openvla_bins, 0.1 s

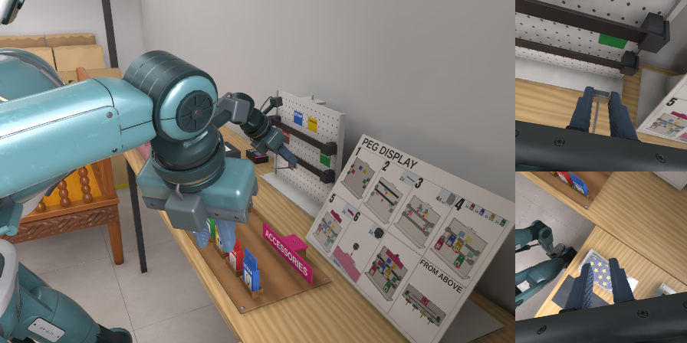R -50 79 494, 11 68 73, 96 12 -25, 22. L 85 -36 1109, 62 55 57, 45 35 -82, 21. Base. Camera 574, 0 -92 -39

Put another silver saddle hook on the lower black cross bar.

128 128 128 128 128 128 51 140 126 132 128 128 128 0 128 128 128
